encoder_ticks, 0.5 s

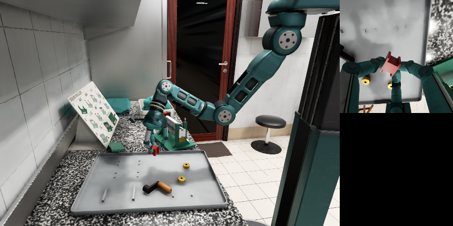R joints -7 27 92 35 -97 129, 531 121 936, 0 0 -100, -35 -94 1, 21, tips 0 -33 153, 10 6 152, -10 6 153. Torso joints 723. Base. Camera 334 875 1358, 17 -93 -33, -98 -18 1
1963,2354,3100,2442,948,3521,21,0,-33,153,10,6,152,-10,6,153,723,0,0,2048

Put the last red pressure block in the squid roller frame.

1963,2351,3096,2441,954,3517,6,0,-10,144,6,3,150,-5,3,151,774,0,0,2048
